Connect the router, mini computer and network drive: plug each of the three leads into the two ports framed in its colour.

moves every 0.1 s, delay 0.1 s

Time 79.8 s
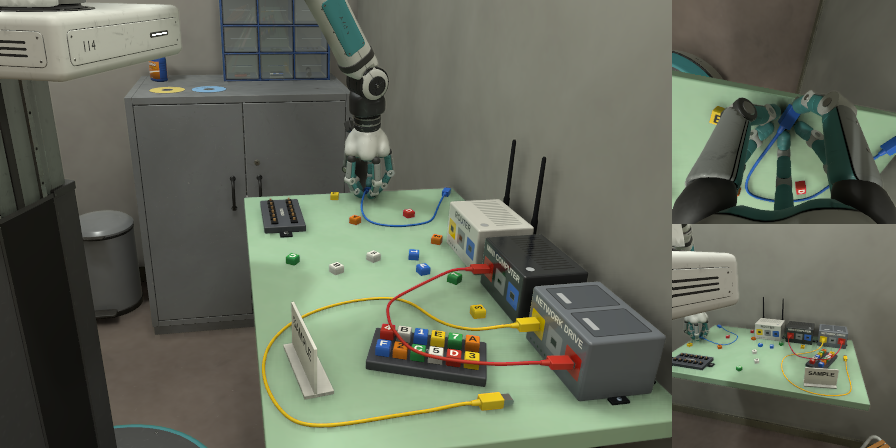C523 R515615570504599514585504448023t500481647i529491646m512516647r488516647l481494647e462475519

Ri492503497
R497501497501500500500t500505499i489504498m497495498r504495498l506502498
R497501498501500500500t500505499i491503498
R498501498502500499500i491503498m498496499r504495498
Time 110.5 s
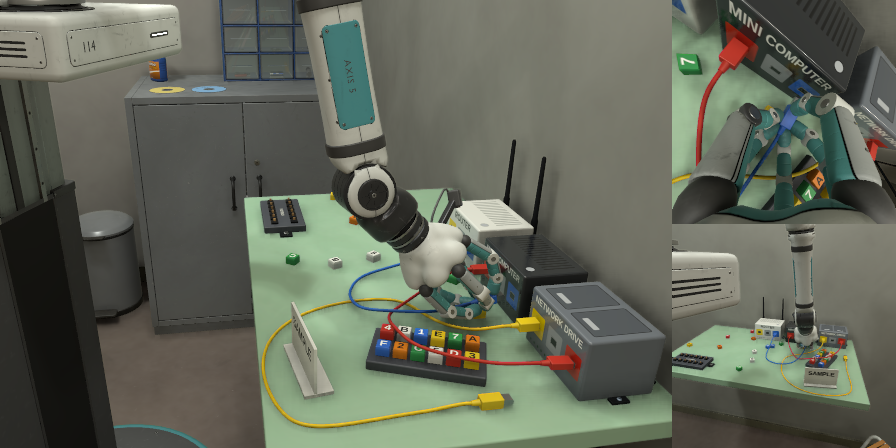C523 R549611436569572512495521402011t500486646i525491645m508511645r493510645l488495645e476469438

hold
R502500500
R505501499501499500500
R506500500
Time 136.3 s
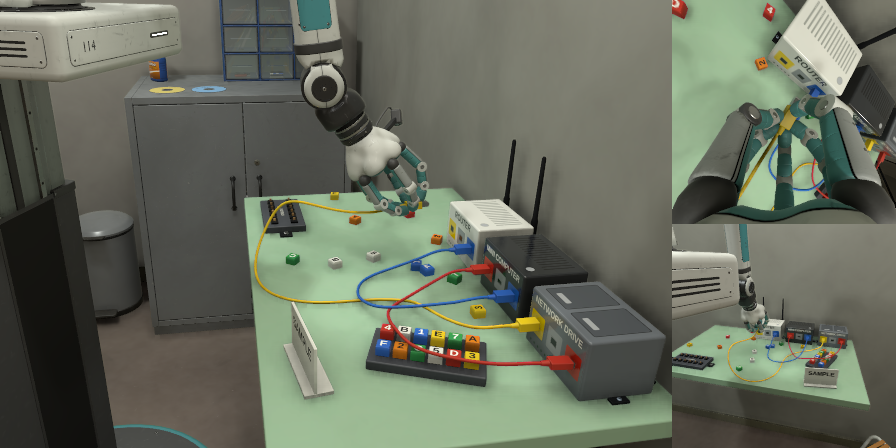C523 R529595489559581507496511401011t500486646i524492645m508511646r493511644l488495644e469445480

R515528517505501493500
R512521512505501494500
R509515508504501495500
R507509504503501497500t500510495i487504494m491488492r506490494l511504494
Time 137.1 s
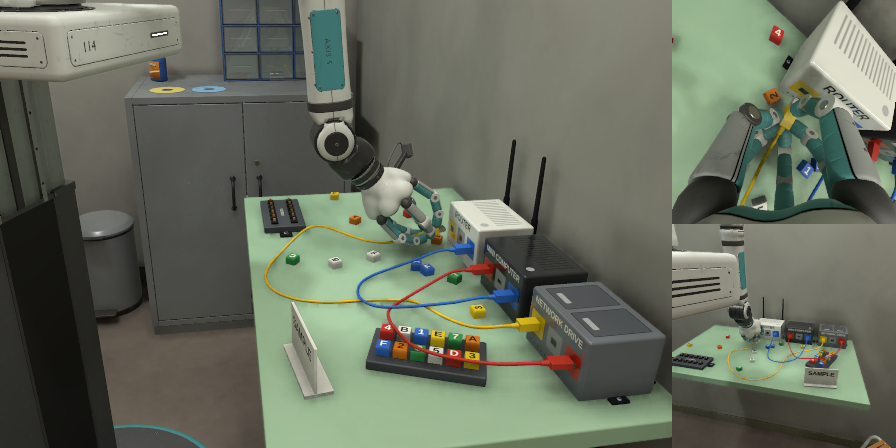C523 R538610499568572513495522403012t500486646i524492645m509511646r493511645l487495645e476465486

R499499499
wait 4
R498499498
hold
hold
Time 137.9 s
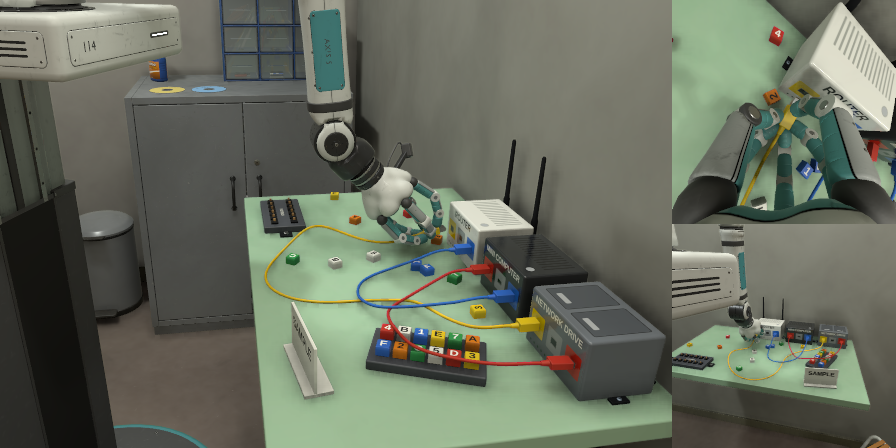C523 R538610499568572512495522402012t500486646i524492645m509511646r493511645l487495645e476465486

hold
R502500499501500500500
R505500499
R507500499
R506499500
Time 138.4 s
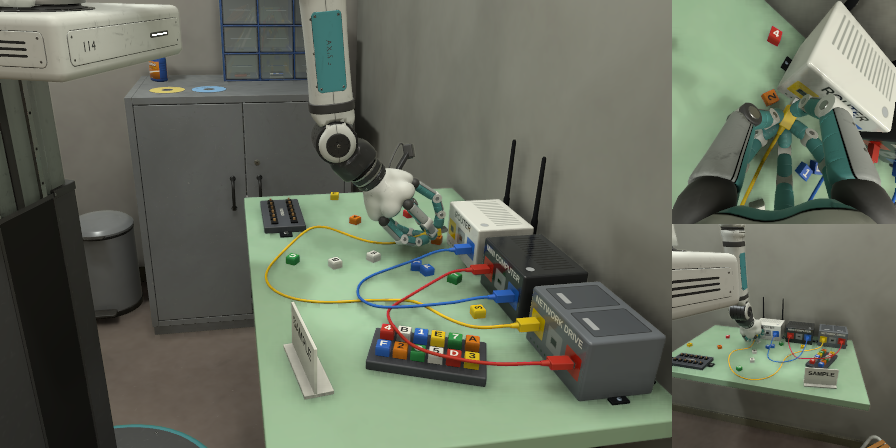C523 R539611498568572513495522403012t500486646i524492645m509511646r493511645l487495645e477466485

R504499501
R504499501
R503499500
R502498500
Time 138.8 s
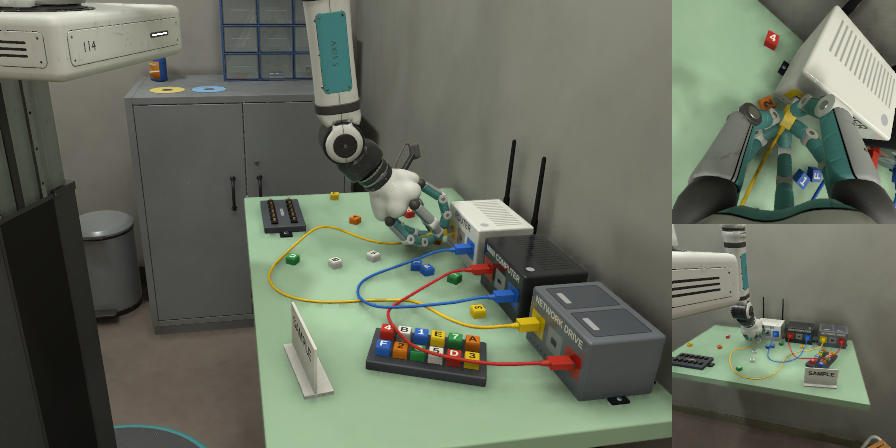C523 R542611499568572513495522403012t500486646i524492645m508511646r493511645l487495645e477466485

R501497500501500497500t500510495i488504495m491488492r506490494l511504494
R500496500501500494500t500511494i487504494m490487491r508488493l513505493
R499495499501500493500t500512493i485505492m489485489r509487491l515505491
R499493499501500493500i485505492
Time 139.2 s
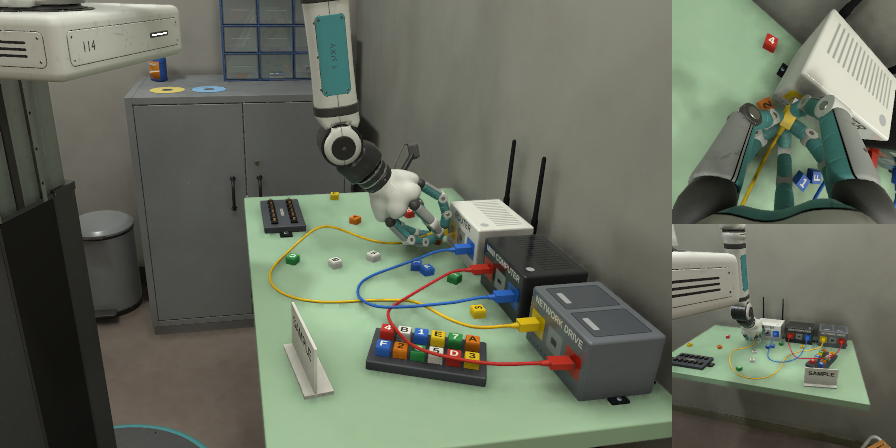C523 R542611499571570513496523403011t500486646i524493646m508511646r492511645l487496645e477467485

R500493499501500493500
R501495500500500494500i493502497
R502496500500501495500
R503497501
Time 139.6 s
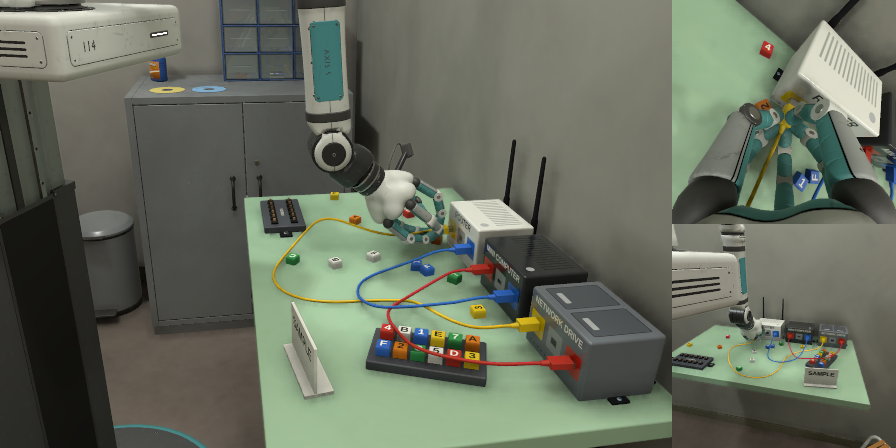C523 R542609499576563514498524403011t500486646i514496641m508511646r493511644l488496644e477469485

R505497501
R506496500
R506495500
R508495501
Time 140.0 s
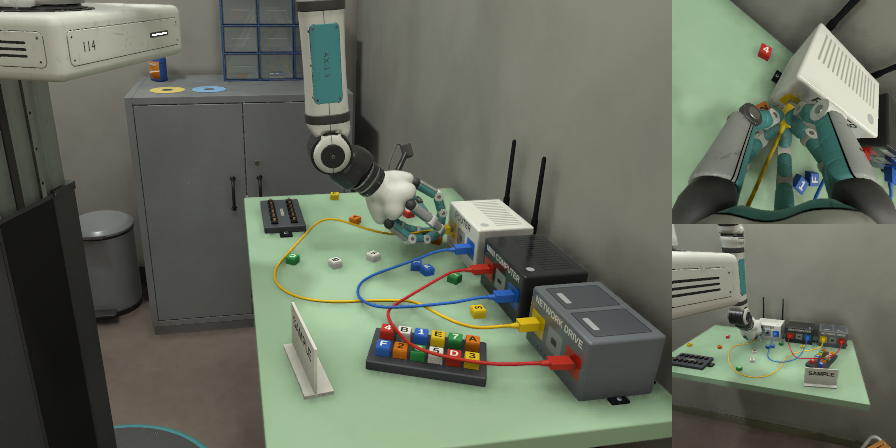C523 R543609499577562513497524403011t500486646i514496641m508511646r493510644l489496644e477470486

R509495501t500510494i498500499m491487491r506490494l511504494
R511494501t500506497i504498502m494492495r503495498l505502498
R512493502t500505498i505498503m495493496r502496499l504501499
R511494501
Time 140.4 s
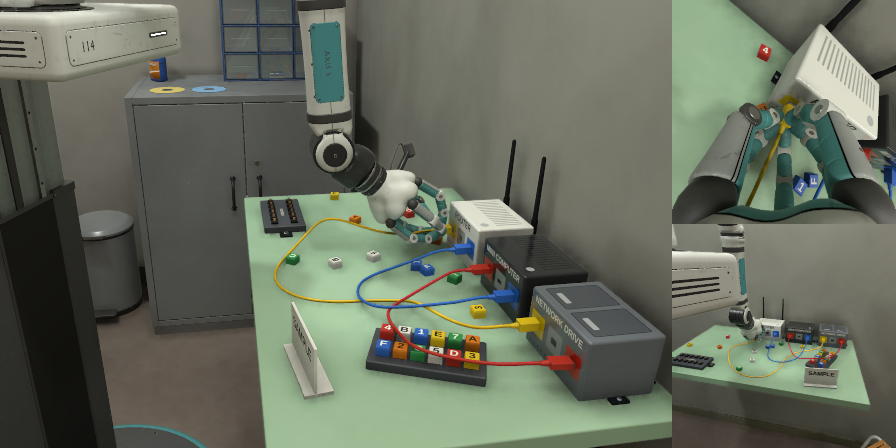C523 R544609499577563513497524403011t500486646i514496641m508512647r493510644l488496644e477470486

hold
R510495501501500498500t500506497
hold
hold
R509496501l506502498
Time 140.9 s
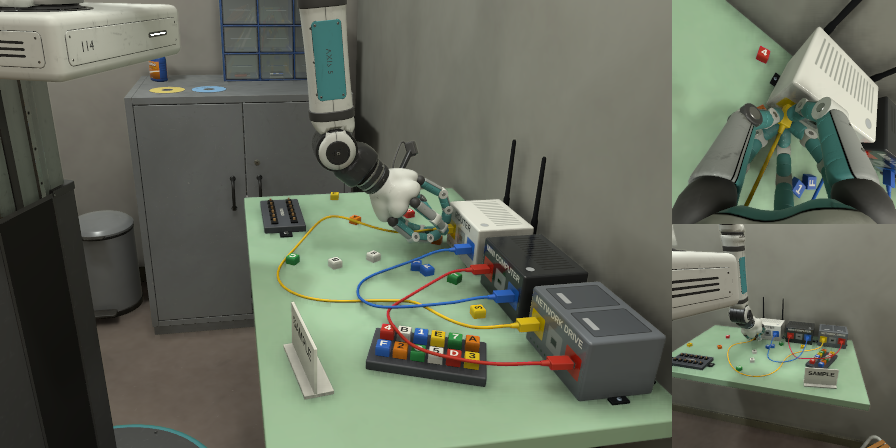C523 R544608499576563513497524403012t500486647i519494644m508512647r492511645l487496645e477469486

R507496501l505501498
R504497501t500500498i503499501m499498497r500500499l500500499
R502497500t500490499i508497502m506507499r494509501l490496501
R499498500t500485500i511496503m510513500r490514502l483494502
R496499499t500484501i510497502m511514501r490515502l483493502
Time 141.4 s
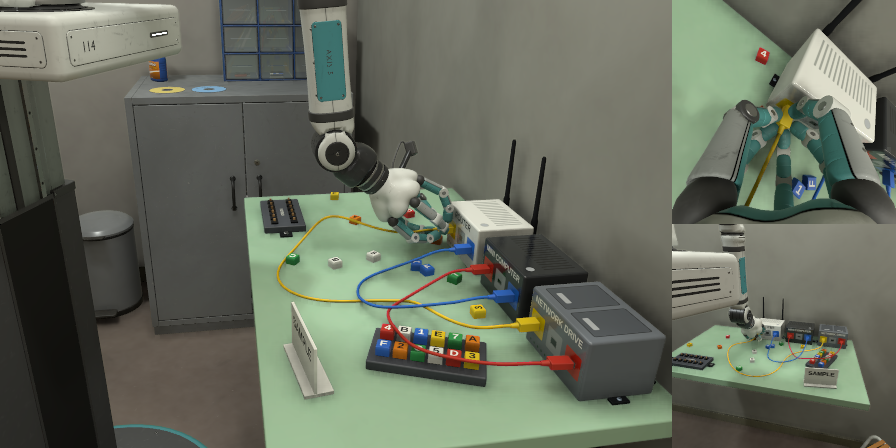C523 R544608499577562514497524403020t500481646i523492645m510515646r489514645l483496645e477469486

R493498498499499501500m507509500r492512501l487495501
R492494498498497503500m504504500r497505500l495498500
R492490498497495507500m501501500r499501500
R491486497495492510500
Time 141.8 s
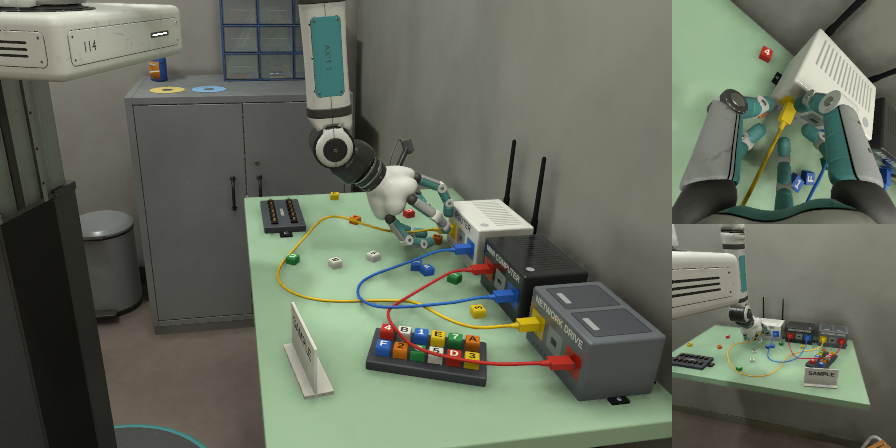C523 R542607499575565515500522403049t500468647i531490646m519526646r481527646l469490646e477467485

R490481497492489512500
R489479496490488514500
R489479492489487515500
R490483486487486515500
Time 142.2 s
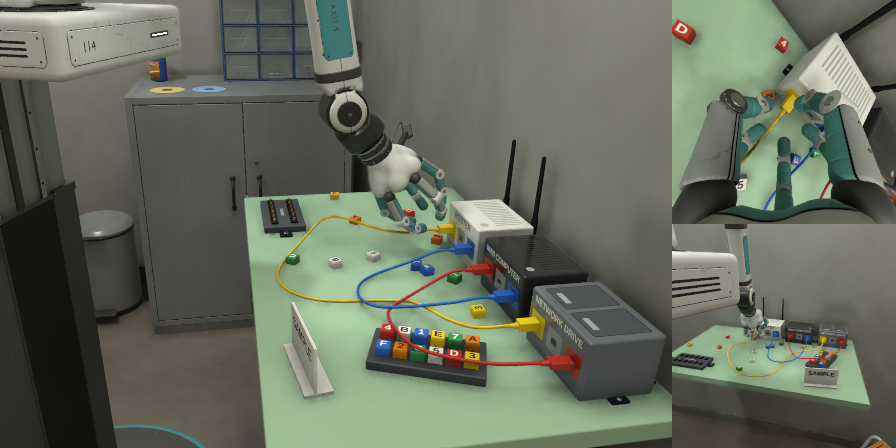C523 R538600498559579516512511401049t500467647i531490646m519526646r481526646l469490646e473454482

R492488478486487516500
R495493471486488516500
R496498466485489516500
R496502464484489516500
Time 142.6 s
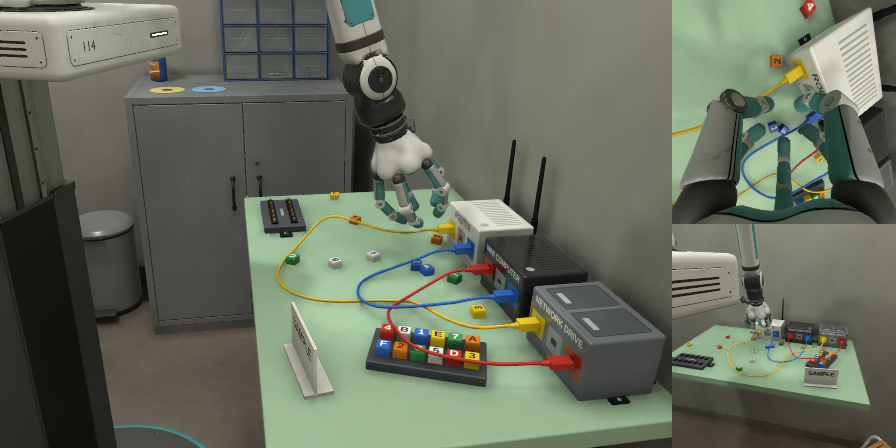C523 R534596487536593507531495405049t500467647i531490646m519526646r481526646l469490646e470445477

R497508470483487517500
R499512477483486516500
R500513486485488514500
R500511492488490511500
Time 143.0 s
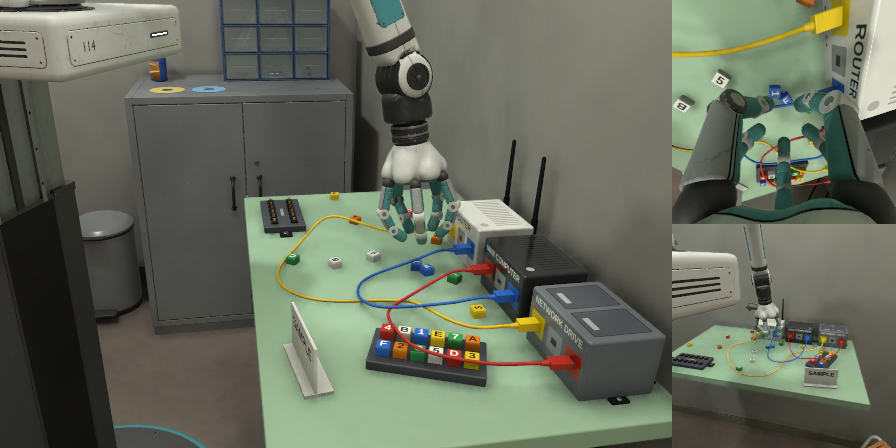C523 R533600475514598488551483416049t500467647i531490646m519526646r481526646l469490646e473449475

R499508497491492507500
R499505499494495504500
R498503500497498502500
R499501500499499501500
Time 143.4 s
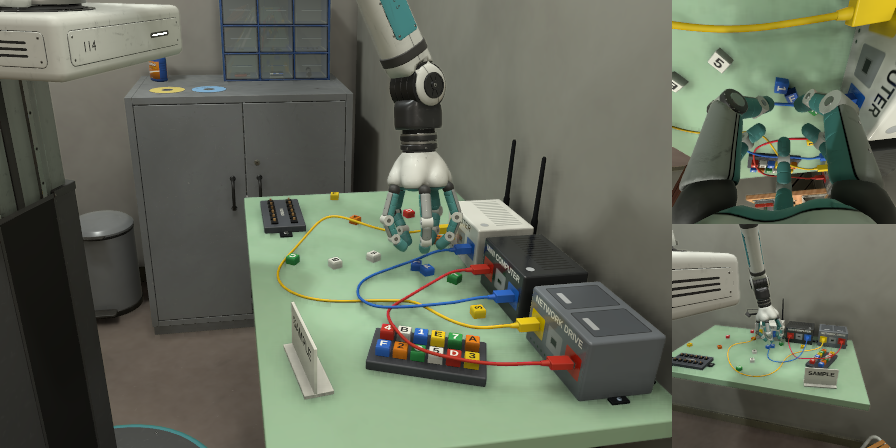C523 R533604473506597477561479424049t500467647i531490646m519526646r481526646l469490646e475456478

hold
R499499499
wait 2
R499501500
R499504500
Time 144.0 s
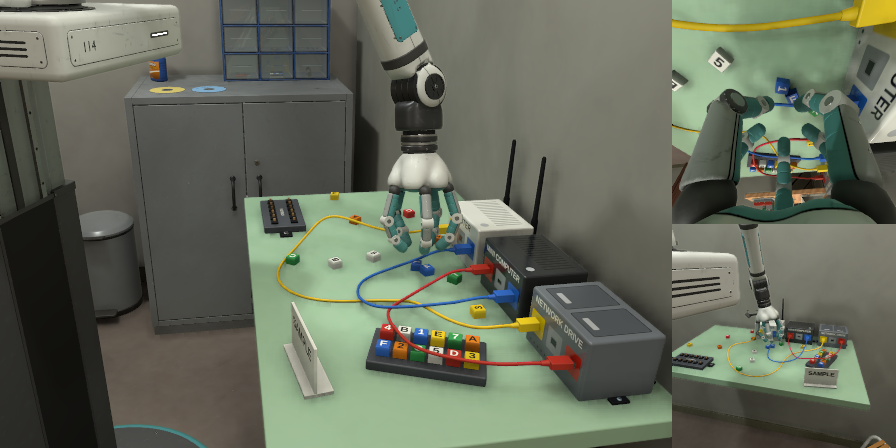C523 R533604473505597477562479424049t500467647i531490646m519526646r481526646l469490646e475457478

R499508499
R498511499
R498513499501500500500
R498513499
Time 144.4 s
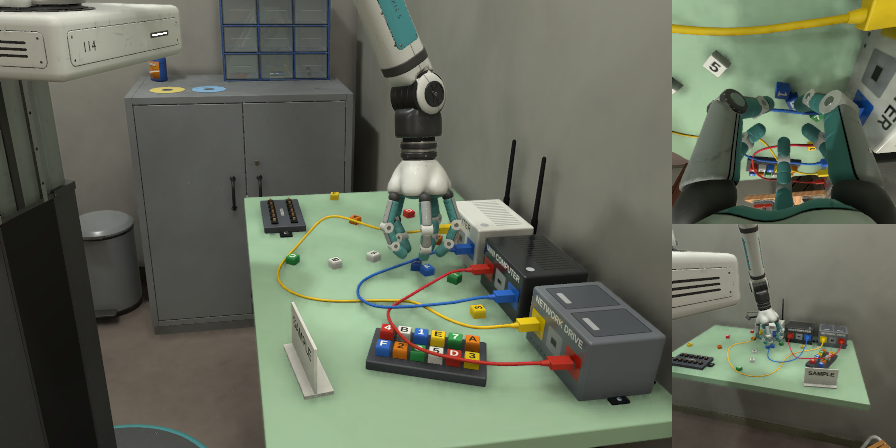C523 R533608473505597477562479424049t500467647i531490646m519526646r481526646l469490646e476460478

R499511499
R499509500
R499506500
R499502499t500503500i499500500m499499500r501499500l501501500
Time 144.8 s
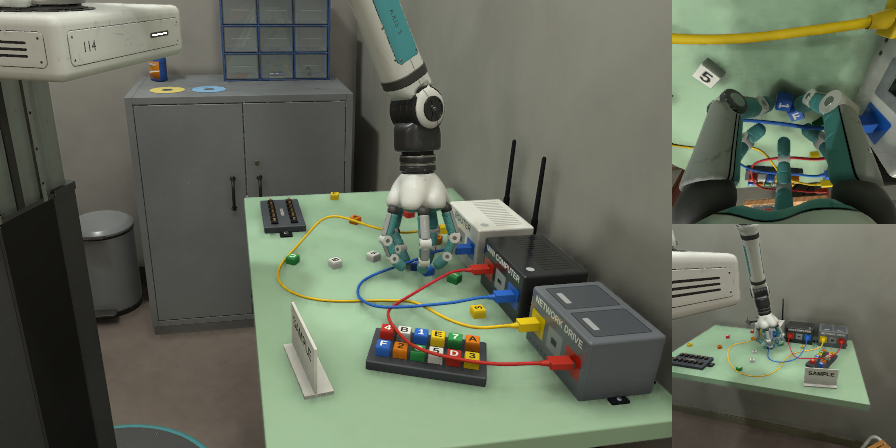C523 R533613473505597478562480424049t500467647i531490646m519526646r481526646l469490646e478465478

R499500500t500506500i496501500m497496500r503496500l504502500
R499500501i492502500l508503500
R499500502t500506500i496501500m497496500r503496500l504501500
Rt500501500i495502500m497496500r503496500l505501500
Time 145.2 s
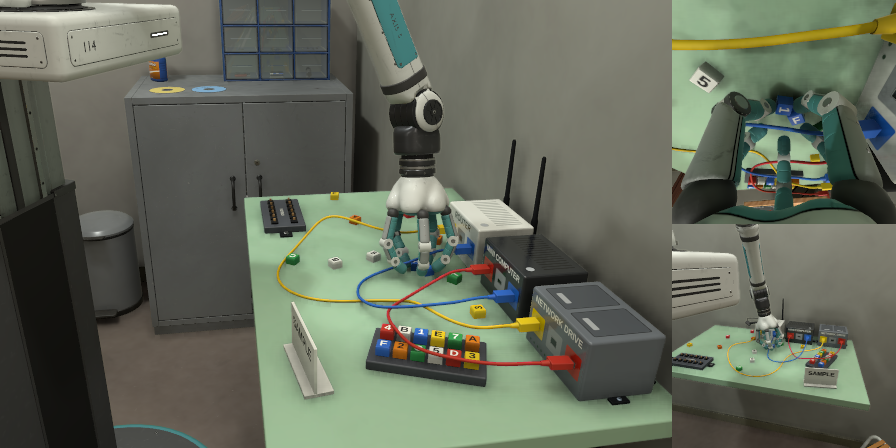C523 R533614474505597478562479424041t500472647i528491647m517523647r483524646l472491646e478466479

R499499501i495501500m497496500r503496500l504501500
Rt500504499i495501499m498497499r502498499l503501499
R499500501t500508497i491502496m496493496r504495497l507502497
Rt500509497
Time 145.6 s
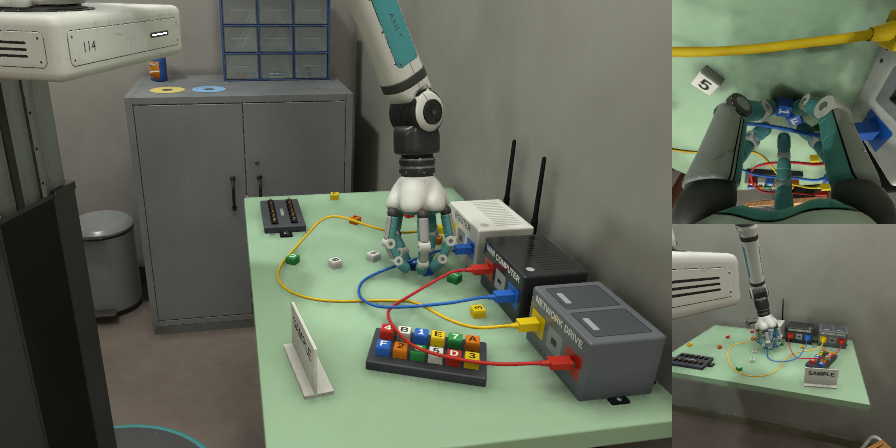C523 R533614474505597478562479424035t500473647i525493647m514521647r486520646l477492646e478466479

R498498500r503496498l505502498
R498495499
R499491499i492500497
R500488499
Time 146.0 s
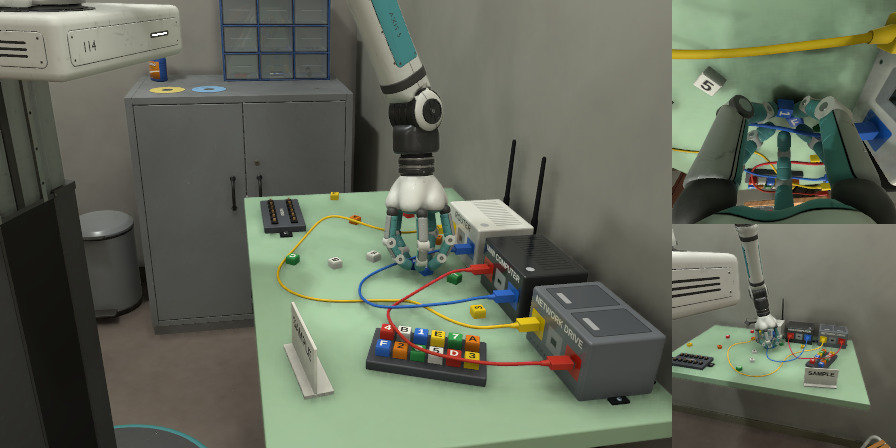C523 R532614475505597478562479424028t500477646i524495646m512521646r489515644l482494644e478465479

R499484499
R499481499
R499479500500501501500
R499480500
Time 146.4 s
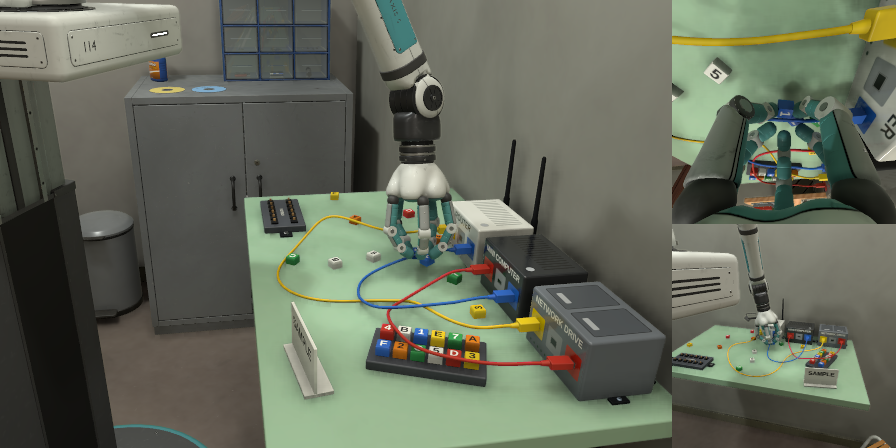C523 R533608474505597478562479424028t500477646i524495646m512521646r489515643l483495644e476460479

R499484499500500500500
R499489499
R499494499t500503499i494497499m500500501r499502501l498499501
Rt500502499i495497499m501501501r498502501
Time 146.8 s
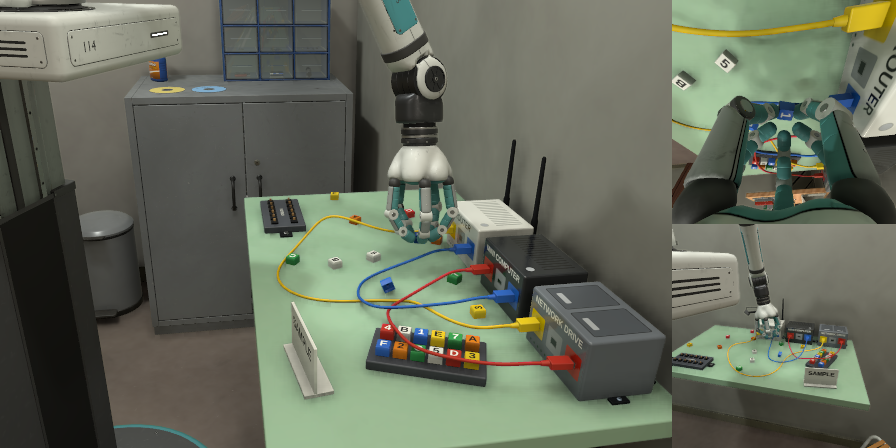C523 R533601474505597478561480424023t500478646i524497646m511515643r489515643l483495644e474455478

hold
hold
hold
hold
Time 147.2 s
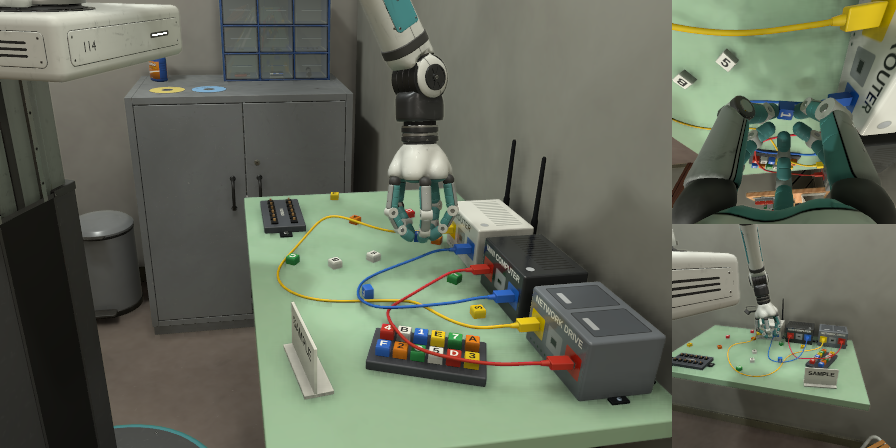C523 R533601474504597478561480424026t500478646i524497646m512516644r488517644l481494644e474455478

R498499501501496501500
R498499502501490503500
R498498503501483504500
R498498505502478506500
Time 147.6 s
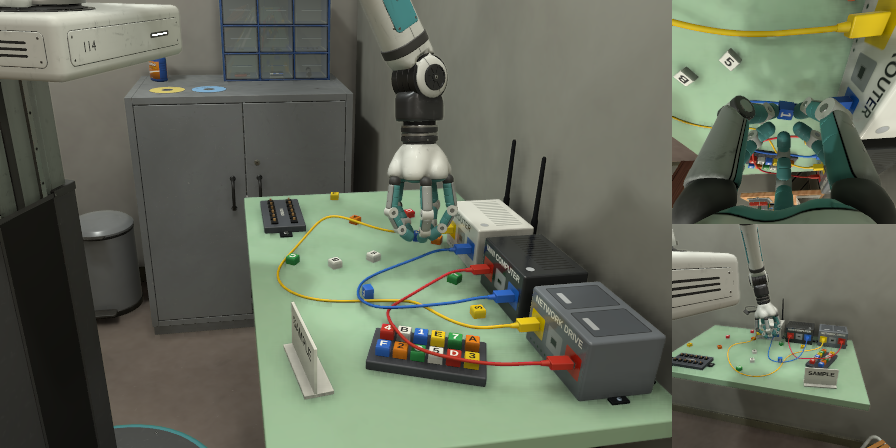C523 R532601475504598479567482428026t500478646i524497646m512516644r488517644l481494644e474454478

R497498506503473507500
R497498506503470507500
R497498506504469507500t500503499i494497498
R497498507504469506500t500504499m499499500r501499500l501500500
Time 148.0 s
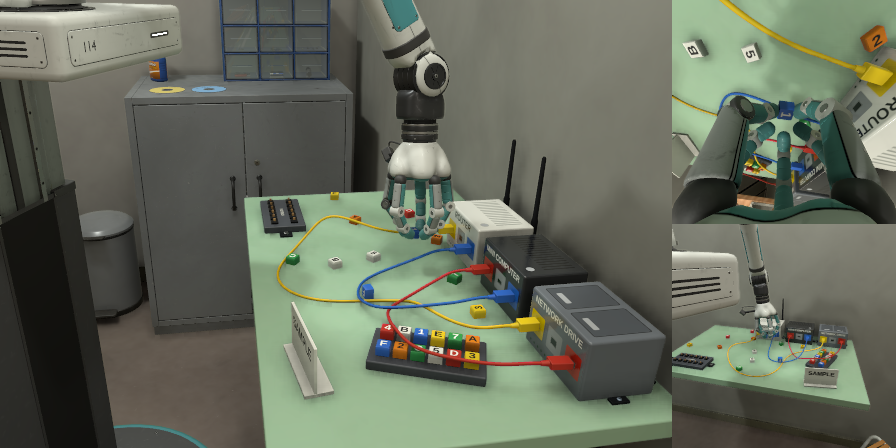C523 R532601478502599483591491459026t500478646i524497646m512516644r488517644l481494644e474454478

R497498507504469506500t500504498i493498497l502500499
R497498507504469505500i492498497m499498499r502498499
R497498506505468505500i494497498m500500499r501500500l500500499
R497498506505468504500t500503499m500501500r500501500l499500501
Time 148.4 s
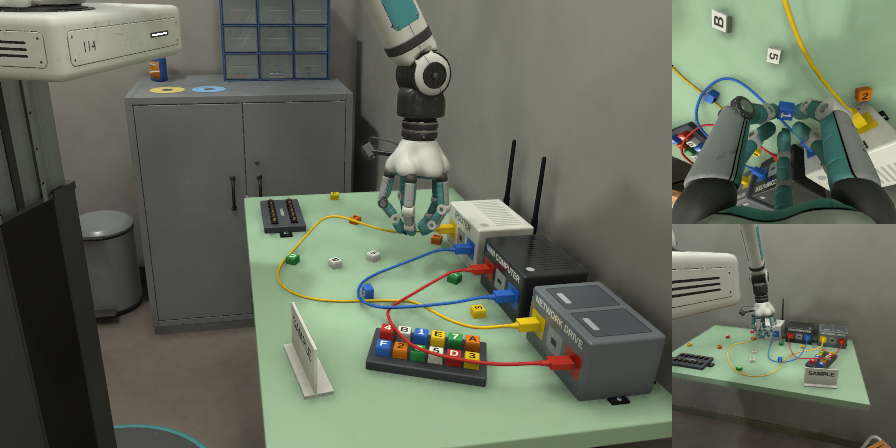C523 R531600481499599489600501504024t500478646i524497646m511515644r489516644l483494644e474454478

R497498506505468504500r499500500
R497498507505468503500t500504499i493497498m499499500r500499500l501500500
R498499507506468502500t500504498
R499499506506469502500t500503498i494497498m500499500l500500499
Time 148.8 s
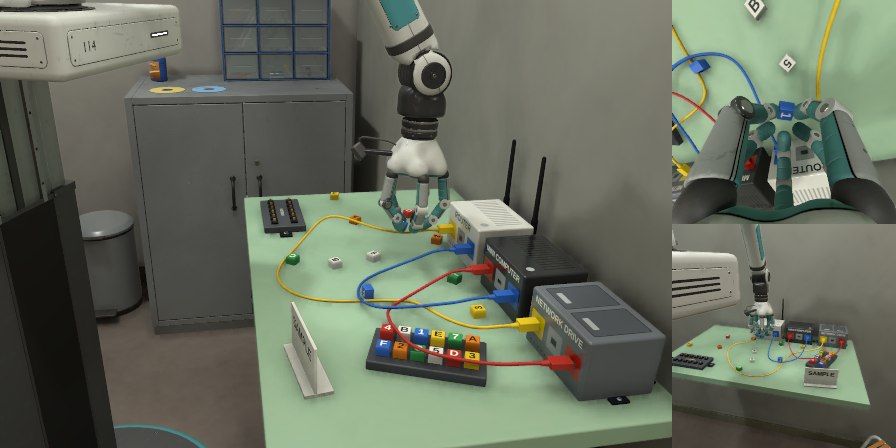C523 R530600485497600495587505550024t500478646i524497646m511516644r488516644l482494645e474453478

R499500506506469501500t500502499i495497499m501502501r499502501l498500501
R499501507506468500500t500501499i496496499m502503501
R499501507506468500500t500502499i495497499m501502501
R500501506507468499500
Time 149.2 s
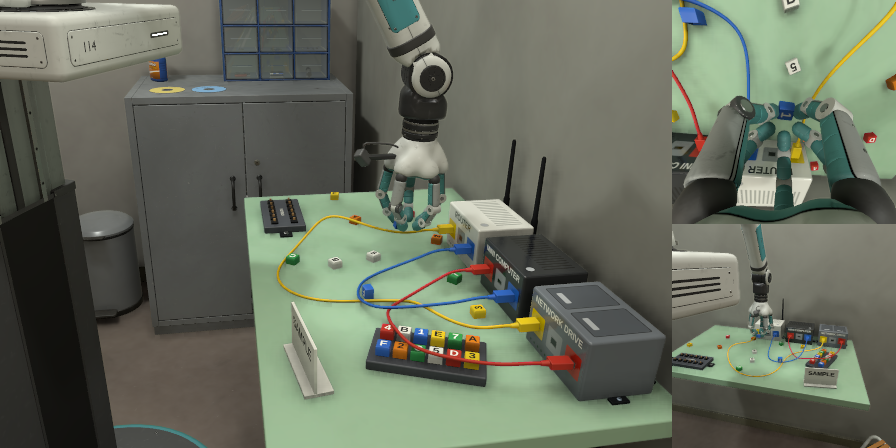C523 R530600488495600503554500584025t500478646i524497646m511516644r488516645l481494645e474454477

R500501506507468498500t500504499i493498498m499499500r501499499l501500499
R499501507506468498500t500504498m499498499r501498499l502500499
R499501507506469497500
R499501507507469496500r500499500l501500500
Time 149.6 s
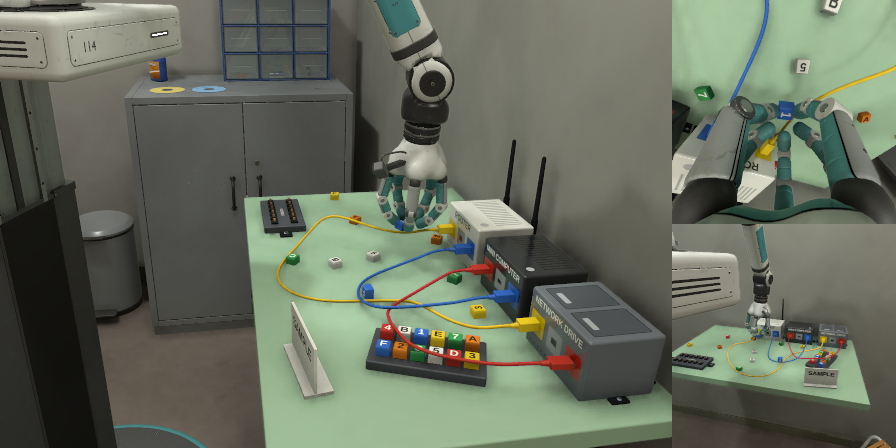C523 R530601491494599510509491599025t500478646i524497646m511516645r488516644l482494644e475455476

R500500506507468495500
R500500506507469495500
R500500506506471495500
R499501506506473495500
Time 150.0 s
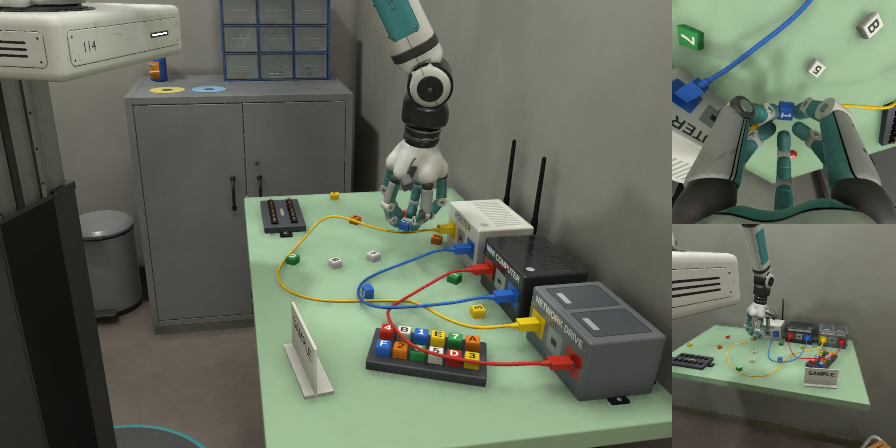C523 R530602495494598517463482591023t500479646i524497646m511515644r489515644l483494644e476457476

R499500505505480496500
R499500502503487497500
R499499500502493498500t500502499i494497498m501501500r500501500l499500500
R499499500501497499500i495497499m501501501l498500501
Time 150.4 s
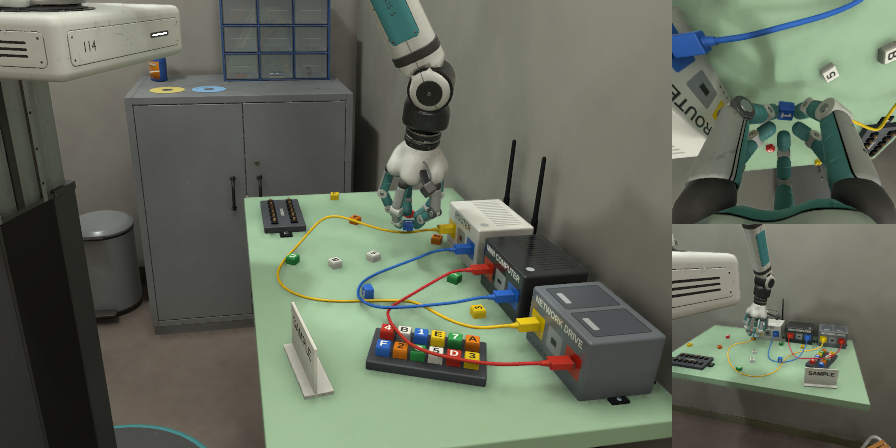C523 R530602497494597522436480574023t500479646i524497646m511515644r488515644l483494644e476458475

hold
Rr499501500l499500500
R498499499
hold
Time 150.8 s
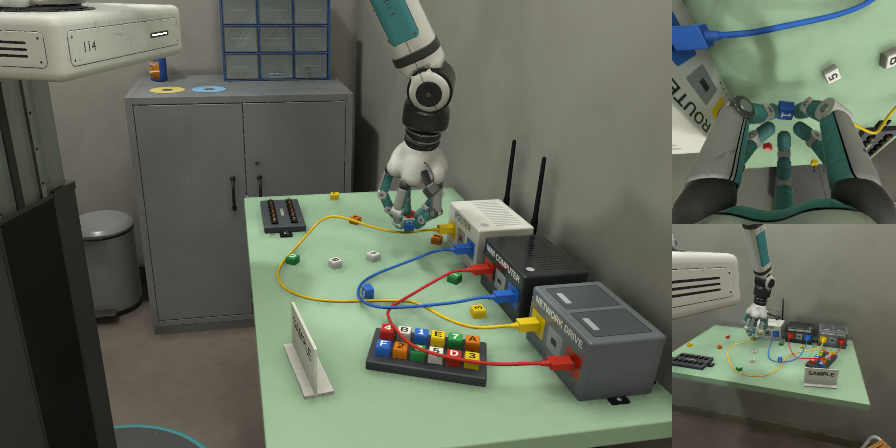C523 R531602497494597522434479572025t500478646i525497647m512516645r488516644l481494645e476458475

R499500499
R499502499
R499506499
R499510500
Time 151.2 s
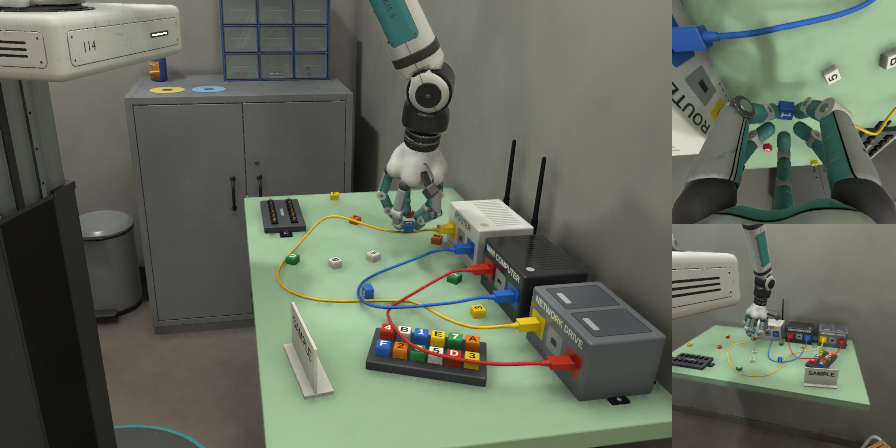C523 R530603497494597522434479572026t500478646i525497647m512516645r488517644l481494644e476458475

R499513501
R498514501
R498515501
R498514501500499500500
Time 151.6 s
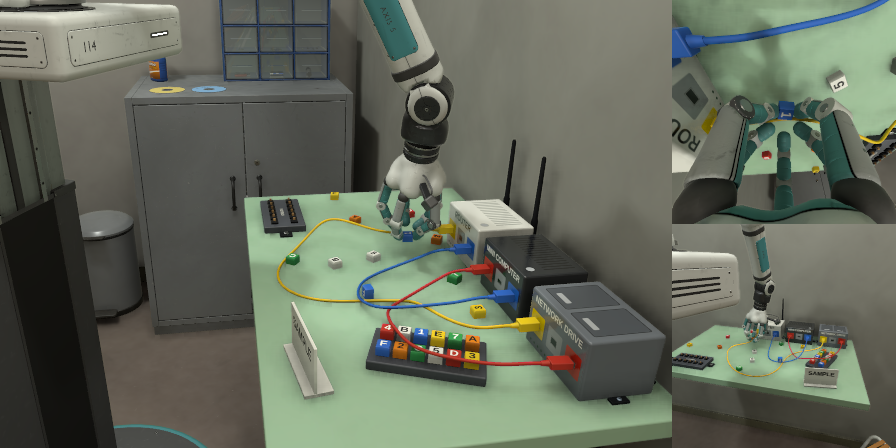C523 R530609498494597522434479572026t500478646i525497647m512516645r488517644l481494644e478463476

R499512501
R499508501
R499504500i495498498
Rt500499500i498497499m502503501r498503501l497499501
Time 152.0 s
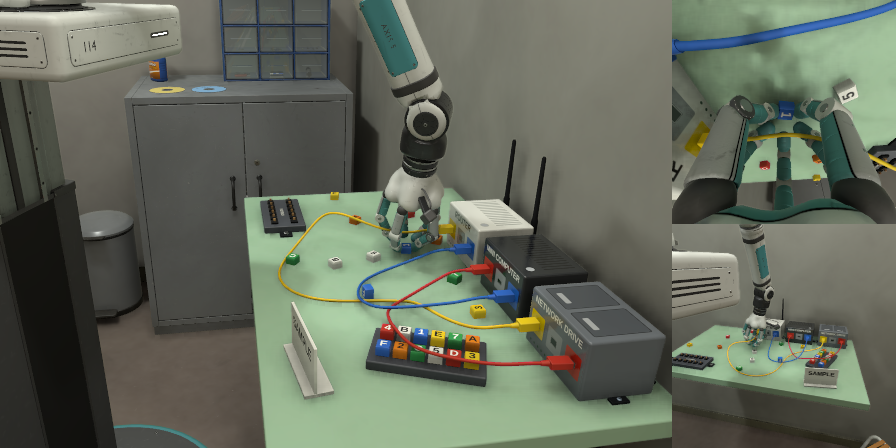C523 R530615498494597522433479571026t500478646i525497647m512516645r488517644l481494644e479468476

Rt500493501i503496500m505507502r495507502l491497502
Rt500490501i507494501m507510502r493509502l488496502
Rt500490501i506494501m506508501
Rt500491501i505495500
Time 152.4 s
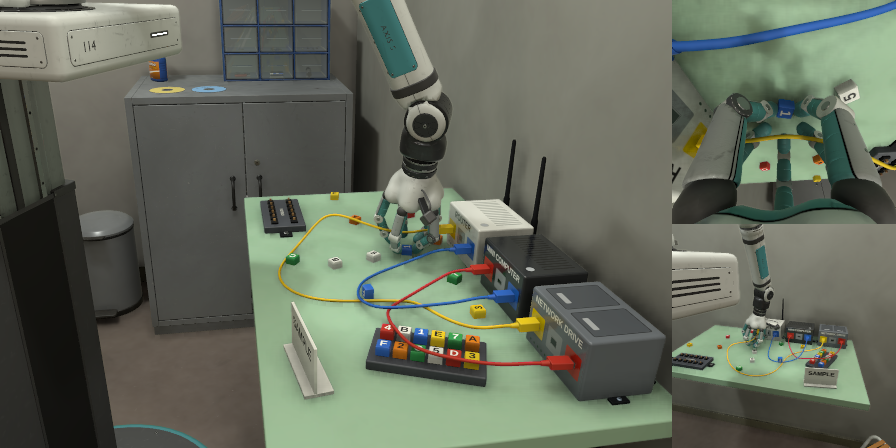C523 R530615498494597522433479572038t500474646i527494646m516522646r484522646l474492646e479468476

Rt500492501r499502500l496498500
Rt500493501
Rt500493502i501500500
Rl499499501
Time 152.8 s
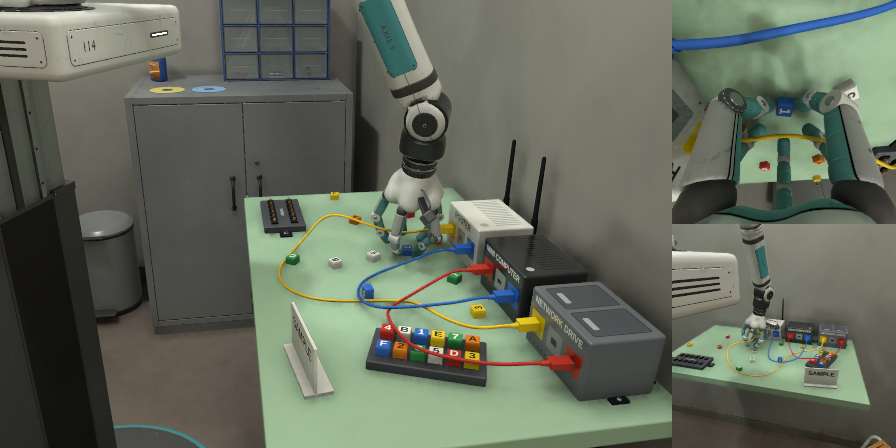C523 R530615498494597522433480571049t500468645i532489646m519527647r481526646l468490646e479468476

Rt500498501i497501499m498497499r502497499l503500499
R499500500t500503499i492503497m495493497r505493497l508502497
hold
R499500501500500500500t500499501i502499501m502503501r498503501l498499501
R499498500t500497502m504505502l494498503
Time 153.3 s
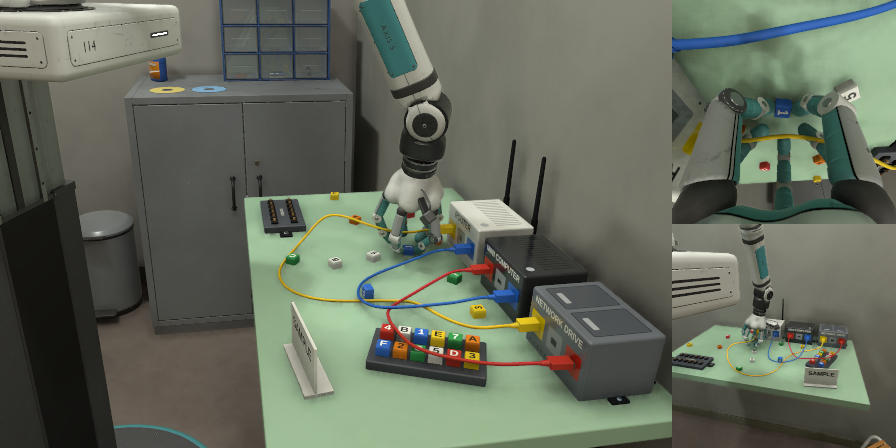C523 R530615499494597522433480572038t500470645i526492644m515521644r485521644l474492644e479468477

R499495500t500496503
R499493499t500496502l498499501
R499489499t500499501
R499484499t500500499
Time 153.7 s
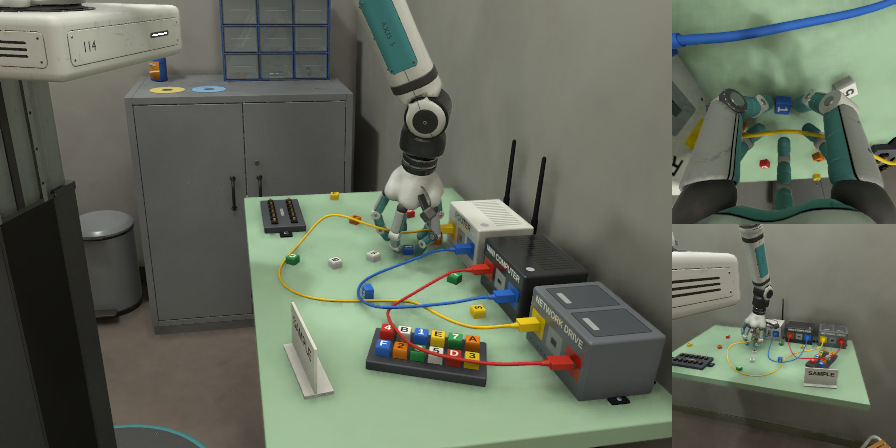C523 R530613499494597522433480572050t500466647i531490646m519526646r481526646l468490647e479467477

R499481499t500501499
R499481499
R499482499
R499484499
